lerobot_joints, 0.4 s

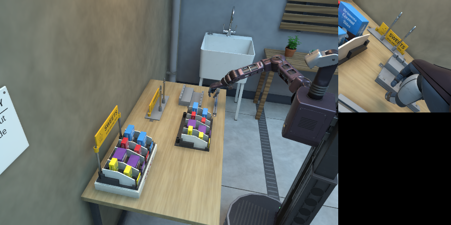R joints 103 60 -123 96 65 -28 41, 576 -270 101, 12 3 -99, 96 23 13, 6, tips 13 26 104, 13 53 105, 6 37 62, -9 33 55, -18 33 50. Torso joints 676. Base. Camera 228 1135 965, 35 -73 -58, -89 -45 4
{"j1.pos": 103.2, "j2.pos": 60.0, "j3.pos": -123.1, "j4.pos": 95.9, "j5.pos": 65.3, "j6.pos": -28.4, "j7.pos": 40.8, "grip.pos": 8, "thumb_x.pos": 12.6, "thumb_y.pos": 26.1, "thumb_z.pos": 104.4, "index_x.pos": 12.8, "index_y.pos": 52.9, "index_z.pos": 105.2, "middle_x.pos": 5.6, "middle_y.pos": 36.6, "middle_z.pos": 62.3, "ring_x.pos": -8.7, "ring_y.pos": 33.4, "ring_z.pos": 55.3, "little_x.pos": -17.6, "little_y.pos": 32.7, "little_z.pos": 50.2, "t1.pos": 675.8, "forward.pos": 0.0, "left.pos": 0.0, "turn_left.pos": 0.0}

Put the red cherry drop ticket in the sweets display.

{"j1.pos": 92.7, "j2.pos": 64.1, "j3.pos": -112.6, "j4.pos": 71.1, "j5.pos": 109.7, "j6.pos": -28.7, "j7.pos": -16.9, "grip.pos": 8, "thumb_x.pos": 12.5, "thumb_y.pos": 25.2, "thumb_z.pos": 104.5, "index_x.pos": 12.3, "index_y.pos": 53.4, "index_z.pos": 105.0, "middle_x.pos": 5.5, "middle_y.pos": 36.8, "middle_z.pos": 61.8, "ring_x.pos": -8.8, "ring_y.pos": 33.4, "ring_z.pos": 55.5, "little_x.pos": -17.3, "little_y.pos": 32.1, "little_z.pos": 49.5, "t1.pos": 675.4, "forward.pos": -0.1, "left.pos": 0.2, "turn_left.pos": 0.0}
